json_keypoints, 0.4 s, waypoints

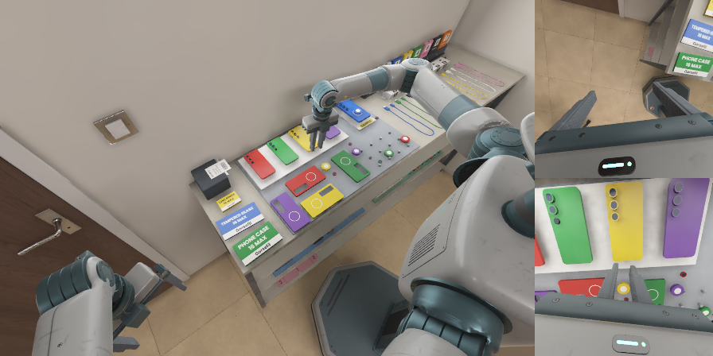R 560 -291 70, 1 0 -100, -53 -85 -1, 26. L 541 481 253, 0 0 -100, 0 -100 0, 128. Base. Camera 270 375 866, 38 -43 -82, -81 -59 -6
{"right": {"points": [558.4, -290.7, 189.8, 572.0, -271.2, 70.0, 548.0, -309.9, 69.6]}, "left": {"points": [541.5, 481.8, 372.5, 541.3, 407.5, 252.7, 541.2, 555.5, 252.3]}, "base": [0.0, 0.0, 0.000]}

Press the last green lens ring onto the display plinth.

{"right": {"points": [405.0, -366.2, 176.4, 420.8, -349.3, 56.4, 389.7, -382.5, 56.3]}, "left": {"points": [541.3, 481.3, 372.7, 541.1, 407.3, 252.8, 541.1, 555.3, 252.7]}, "base": [0.0, -0.1, 0.000]}
